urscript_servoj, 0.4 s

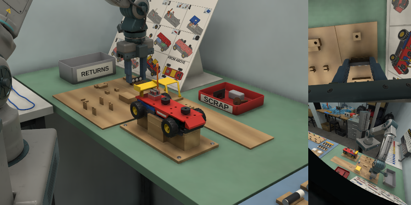R joints 16 49 -32 86 30 54 92, 531 -343 22, 0 1 -100, 51 -86 -1, 43. Torso joints 432. Base. Camera -752 -261 476, 92 -10 -39, -11 -99 -1
servoj([0.2736, 0.8479, -0.5614, 1.5015, 0.5180, 0.9494, 1.6120])
rq_move(156)
set_torso([0.432])
set_base([0.000, 0.000, 0.0000])

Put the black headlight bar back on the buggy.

servoj([0.2630, 0.8324, -0.5731, 1.5017, 0.5056, 0.9609, 1.6218])
rq_move(179)
